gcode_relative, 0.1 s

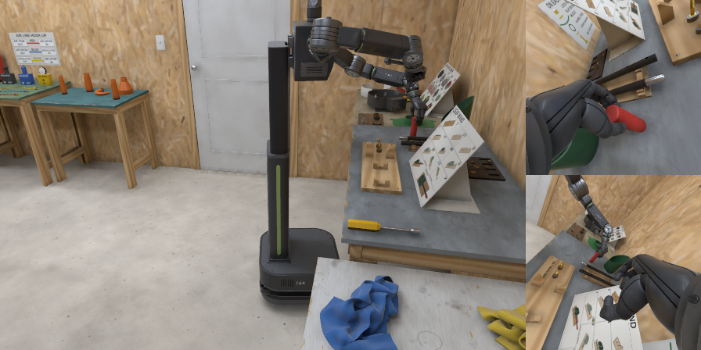R 381 -358 1252, 10 18 -98, 48 85 21, 19, tips 14 18 91, 14 61 92, 5 36 62, -8 34 55, -18 33 50. L 587 84 976, 1 -1 -100, -30 95 -1, 22, tips 12 -19 105, 20 -54 105, 5 -54 105, -8 -36 47, -18 -35 43. Base. Camera -128 -1807 1595, -3 90 -43, 100 2 -3

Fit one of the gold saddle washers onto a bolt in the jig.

T1 G91 G1 X0.0 Y0.0 Z0.0 A0.0 B0.0 C0.0 S18.7
T2 G91 G1 X0.0 Y0.0 Z0.0 A0.0 B0.0 C0.0 S23.5
T2 M100 (thumb) -0.8 6.3 1.1
T2 M100 (index) 0.9 -4.2 1.1
T2 M100 (middle) 0.0 -3.1 1.1
